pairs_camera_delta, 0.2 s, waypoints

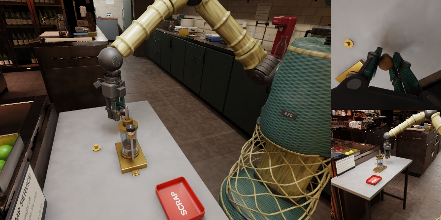R -209 16 788, -4 87 49, 51 -40 76, 30. Base. Camera 496, 3 -87 -48

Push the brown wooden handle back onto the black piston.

position x=+1 y=-44 z=-25 rotation rx=+0.1 ry=+0.0 rz=-0.1 grip=-30 | base forward=+0 left=+0 turn_left=+0.0
